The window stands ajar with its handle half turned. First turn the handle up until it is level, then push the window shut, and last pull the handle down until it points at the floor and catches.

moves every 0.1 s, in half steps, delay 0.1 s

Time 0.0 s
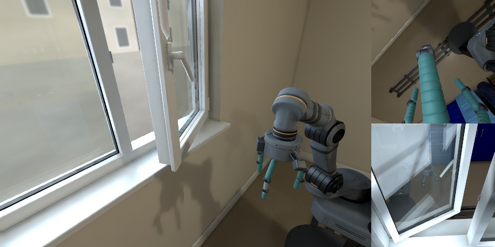C526 R568618361499600499569501572128e613577381

hold
B500505500
B500517500
B500532500
B501545500
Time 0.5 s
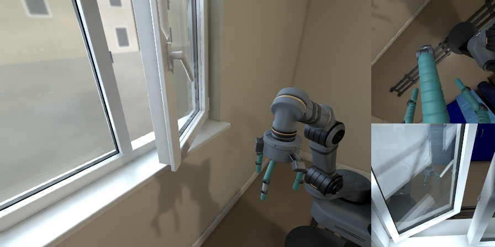C526 R565617358499600499569501572128e611577379

B501553500
B500555499
B500550499
B500540500
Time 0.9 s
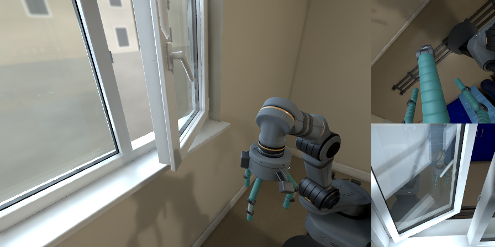C526 R549618342499600500569501572128e596577364

B500526500
B500510500
hold
hold
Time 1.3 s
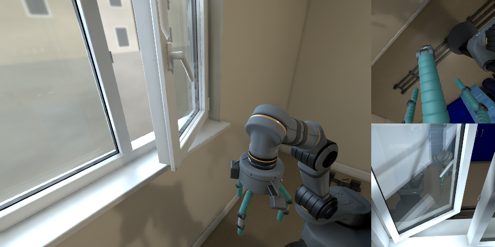C526 R542618335500600500569500572128e587577354

R500498500 B500501500
R499496499e499494499
R499486499e499484499
R500476500e500476500
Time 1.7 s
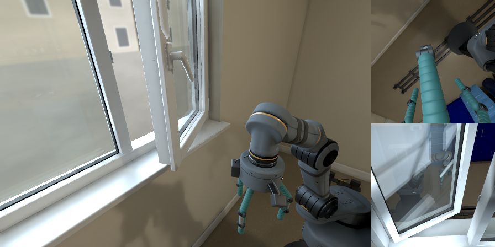C526 R542617335499600500569501572128e587577354

R501468501e500468500
R500464500e499464499
R500456500e494464495
R500452500e491466492
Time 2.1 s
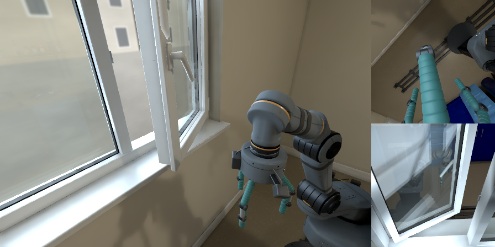C526 R542609335499600500569501572128e587571354

R500456500e493466493
R499460499e496464496
R500462500e499460499
R500462500e500460500
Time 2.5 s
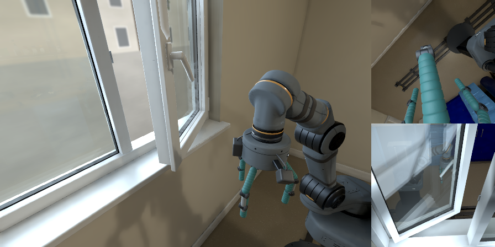C526 R542600335499600499569501572128e586563353

R500460500e500460500
R500462500e499460501
R500464500e499462501
R499464501e500462500
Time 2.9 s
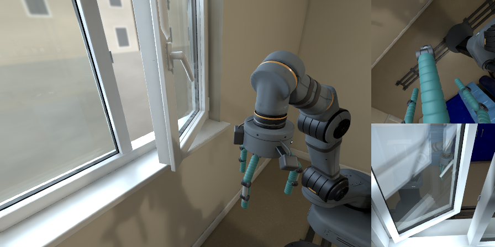C526 R542591335499600500569501572128e586554353

R500462500e500460500
R501458499e500460497
R500458500e499460499
R499462499e499460501
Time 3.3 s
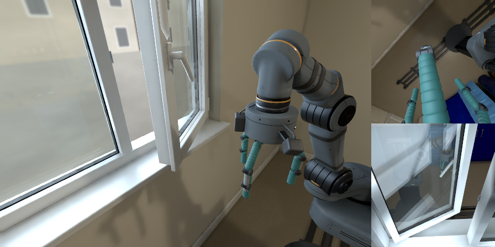C526 R543582335499600499569501572128e586546353

R499462501e499460501
R499458501e500460497
R501458499e499458499
R501462499e499460501
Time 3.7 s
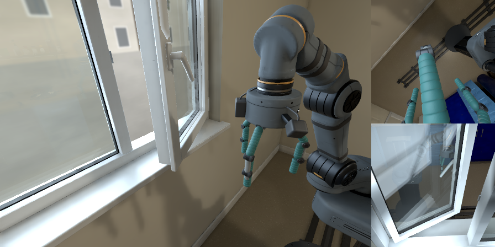C526 R542574335499600499569501572128e586537353

R499464501e499462501
R499462501e500462500
R500460500e500462497
R501460499e499460499
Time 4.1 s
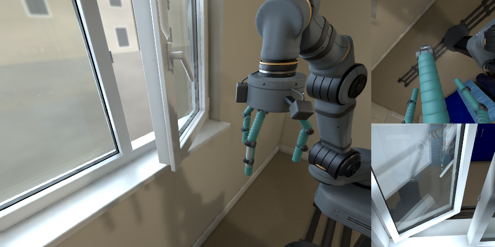C526 R542565335499600499569501572128e586528353

R500460500e500460500
R499460501e500460500
R500460500e500460500
R501462499e499460501
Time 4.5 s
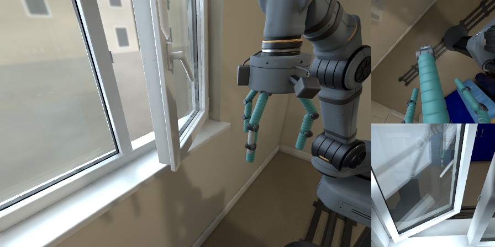C526 R542556335499600499569501572128e586520353

R500462500e500462500
R499462501e499462499
R500462500e500460500
R500462500e500460500
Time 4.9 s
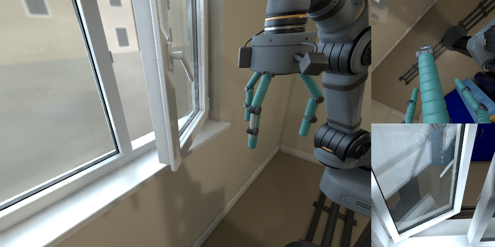C526 R542548335499600500569501572128e586511353

R500462500e499462499
R500464500e499462501
R500470500e504458507
R500478500e509462508
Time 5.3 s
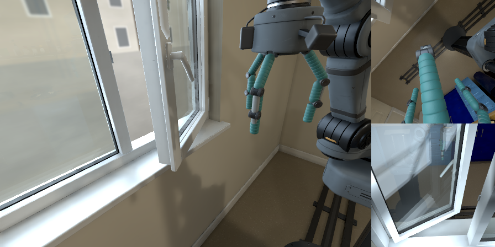C526 R542540335499600500569501572128e586503353

R500486500e504476504
Re501492501
hold
hold
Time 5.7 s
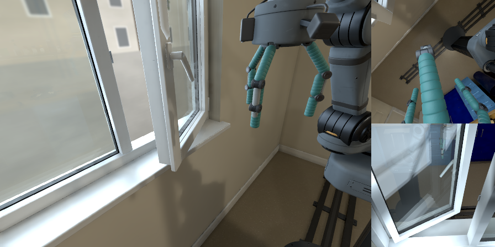C526 R542538335499600500569501572128e587497354

hold
R493496516506490511496
R485494530509480522491
R486490533511478527500
R484490534512478528491
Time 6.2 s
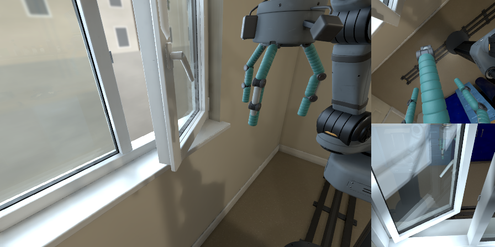C526 R541537338491600503563503577124e592495357

R483490533514478526500
R483490533515478525495
R483490536516478526500
R484490537518478525495
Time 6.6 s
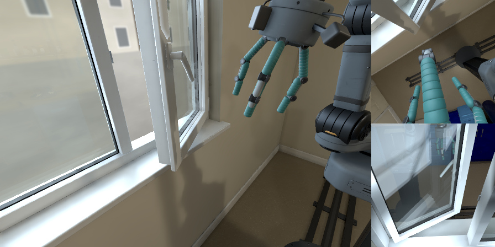C526 R537535345471595510549506587111e604492363

R484488534518480525500
R483488533521480525494
R484490534522480523500
R486490533521482522494
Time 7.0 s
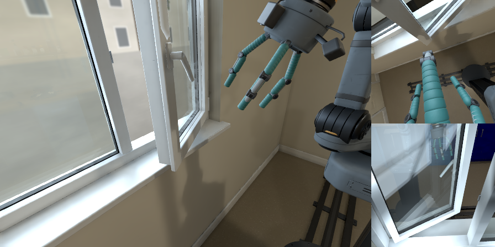C526 R533533353451585517533500594103e616492370

R486490533519484521500
R487490532520486519500e519504547
R488492530520486519496e499500568
R486492533522486520500e494500571
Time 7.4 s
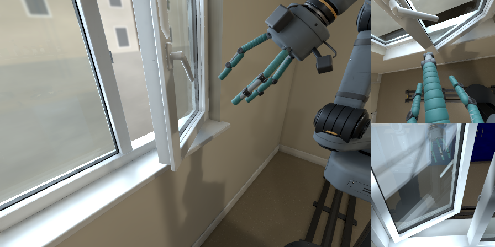C526 R530531360436573523522489597097e623493378

R486490536525486520495e496500562
R486488533528486520500e500500552
R485488530528486520495e506500544
R486490533528488520500e508500538
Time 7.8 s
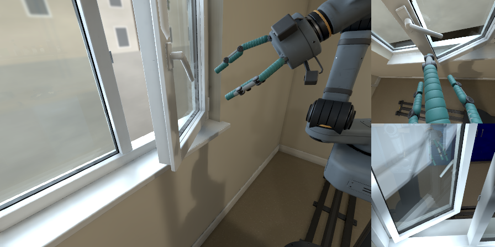C526 R527529368422557528515474595089e622493392

R484490534528488520495e510500531
R486490536529490519500e508498527
R487490534529492519500e505496521
R487490534529494519500e503496514
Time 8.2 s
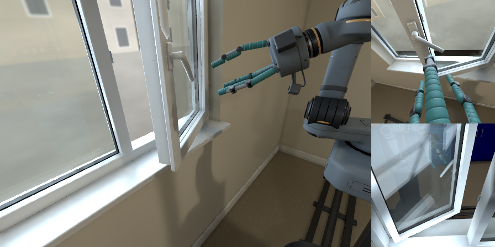C526 R523527376412537531513456589080e624493399

R486490533529494519500e503496508
R486488533530494520500e503496503
R487488534530496520500
R488490533532498519500
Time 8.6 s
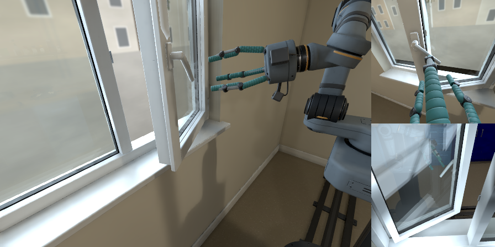C526 R520524383407516533517439577080e624492400

R491492524525498515500
R495496511
hold
hold
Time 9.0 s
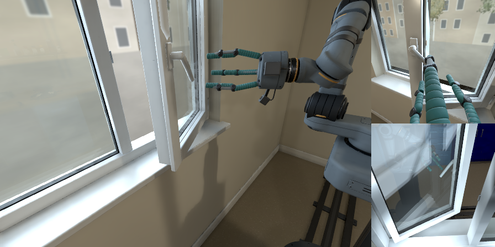C526 R518523388406500533523429566080e623492399

hold
hold
R466500507500500500494
R433500514500500500484
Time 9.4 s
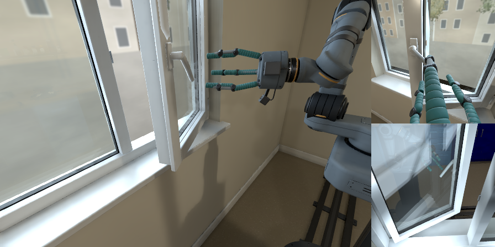C526 R518523388406500533523429566080e623492399

R426502521
R437502521500500500460
R457500517500500500460
R472500512500500500460
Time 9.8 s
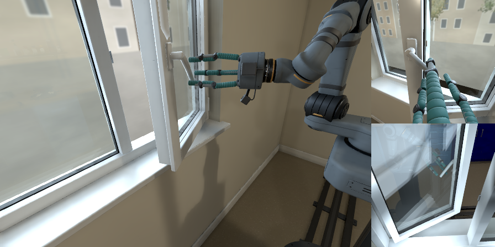C526 R504523391406500534523429566059e616492394

R486500506500498500460
R496500502500498500460
hold
hold
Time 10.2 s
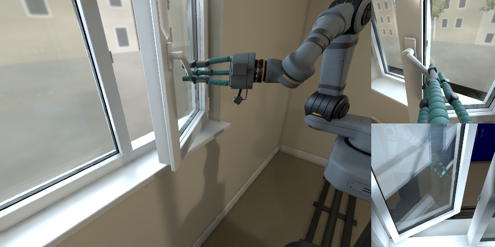C526 R500523393406501533523429566027e614493394

R506484511514500497500
R508472518529500492500
R509462525538502489500
R512452528542502490500
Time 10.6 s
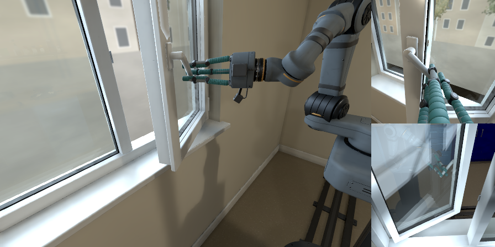C526 R500522393405502532519423561028e615492395

R512450525542502490500
R512448522541502492500
R511448518539502493500
R509436517539502493500
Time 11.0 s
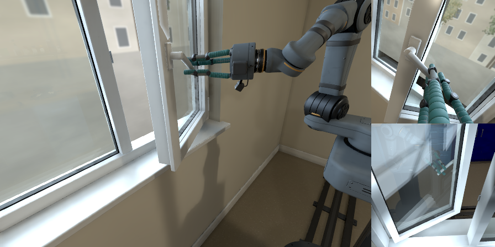C526 R501517396405503532510408537028e620492398

R507436512539502493500
R509436508539500496500
R509438503539500496500
R507440501537500496500
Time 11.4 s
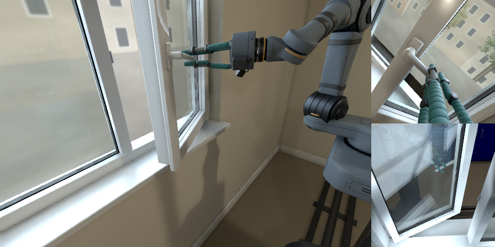C526 R501510398406504533500401511027e622492399

R508452500524498501500
hold
hold
hold
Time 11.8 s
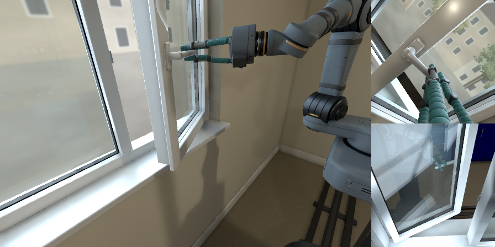C526 R501507398406504534495400496027e623492399

R488472507500506508500
R464478515496514510500
R436480525497520509500
R420480532502524507500
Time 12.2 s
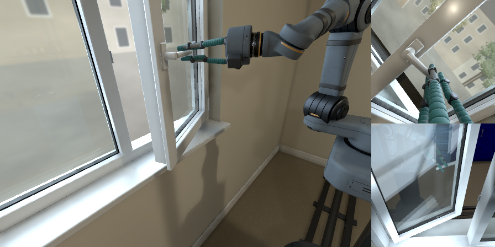C526 R497507399408503538497400499026e617492395

R416480540504526504500
R421482541504524504500
R426482544504522504500
R431482545506522503500
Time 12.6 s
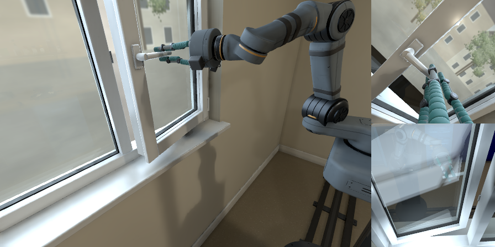C526 R477507408418502557498400500026e594497385

R445482539506518503500
R463484528506512503500
R478484518506504503500
R488486513
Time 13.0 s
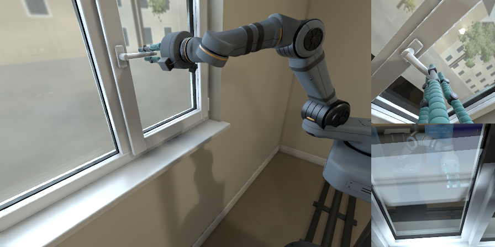C526 R463507417429502570498400501026e575505379

R489486512
hold
hold
R489500509493500513500
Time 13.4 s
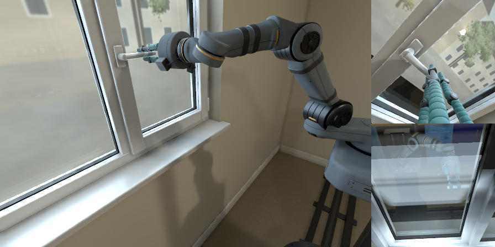C526 R463507417429502570498400501026e573507379

R490516507484500523500
R489532506473500529500
R487548505464500532500
R485558502459498533500
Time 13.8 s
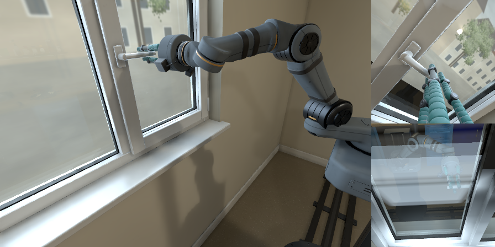C526 R463507417429498570509401506027e572508379

R480560498460498531500
R477560495459498530500e483528503
R474558492460498528500
R471554490463496528500
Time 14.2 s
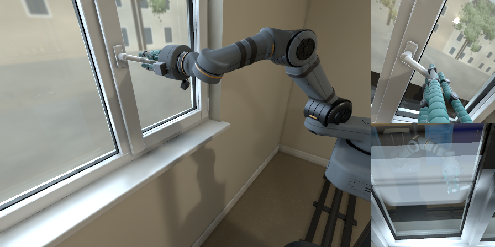C526 R462514417429497571530408526027e570511380

R467552486463496528500
R465550481461496530500
R464548477461496530500
R462546473464496530500
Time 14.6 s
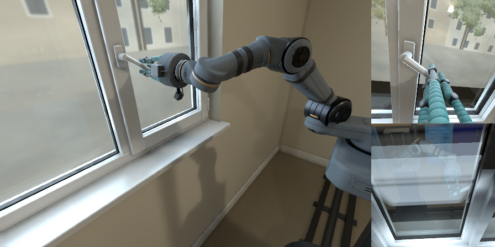C526 R461519415430498571547423544028e567516379

R461542472464494530500
R459538467464494530500
R458534463466494531500
R456530459466494531500
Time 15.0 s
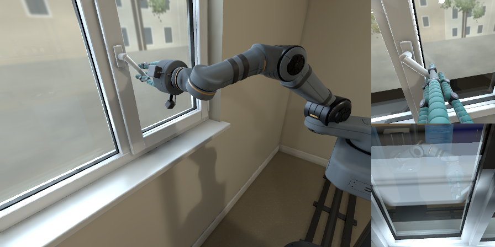C526 R458524412430499572560445558028e564520377

R456526456467494532500
R455522455467492532500
R455518452467492532500
R454512449468492531500
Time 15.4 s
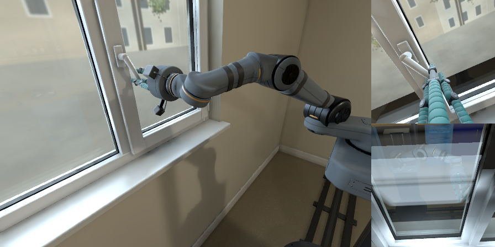C526 R454528409431500572569471566028e560525374

R454508449470492532500
R454502446471492534500
R454498449473492532500
R463496457482492522500
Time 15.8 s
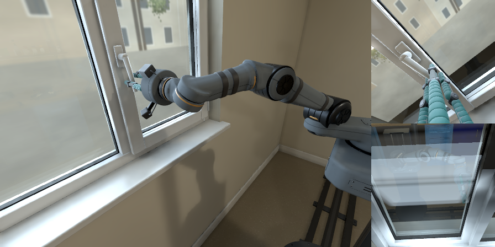C526 R450530404431501573573500569028e556531370

R473494467
hold
hold
R487500482504492501540
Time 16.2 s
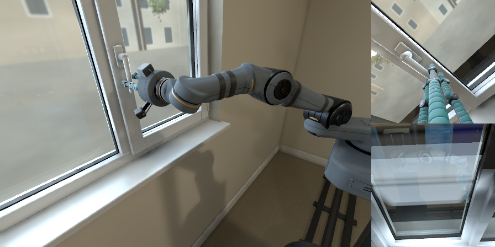C526 R449530403431502573572508568027e554533368

R498500496511490494540
R503504497507494496540
R507508496501498499540
R515508484499500501540
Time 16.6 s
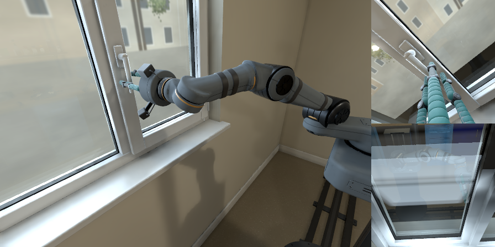C526 R449529402428500570570501572043e557530371

R527506474499500501540
R547502453500500500540
R564500437499500499540
R573498428500500500540
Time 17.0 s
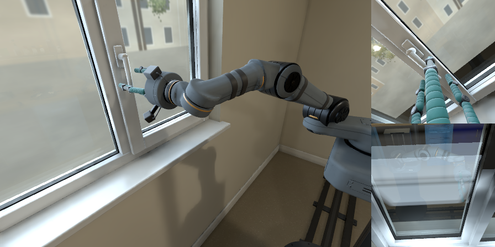C526 R455530397428499570570501572078e562528369

R571500430500502500540
R562502440499502499533
R549504453
R529502472
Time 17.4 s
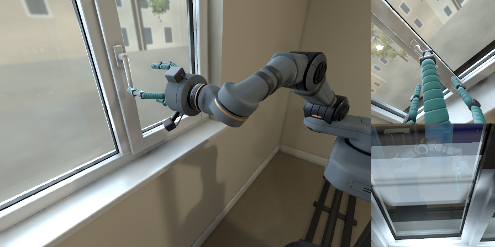C526 R470529382428500569569502572113e572522364

hold
hold
R499502501
hold
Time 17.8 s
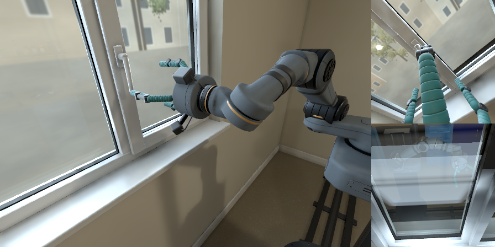C526 R474530379428500569569502572128e574521362

hold
hold
hold
hold
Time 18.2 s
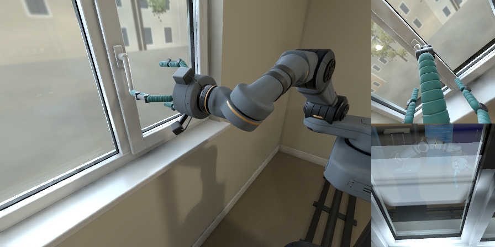C526 R474530378428500570570502572128e574521362

hold
hold
hold
hold
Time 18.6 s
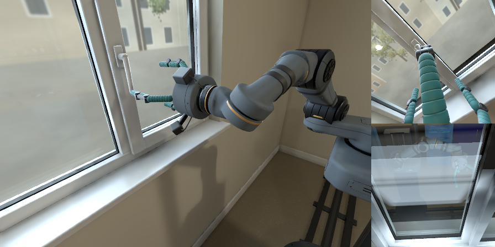C526 R474530378428500570570502572128e574521362

hold
hold
hold
hold
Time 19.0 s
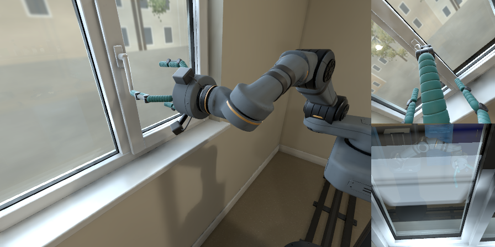C526 R474530379428500570570502572128e574521362

done
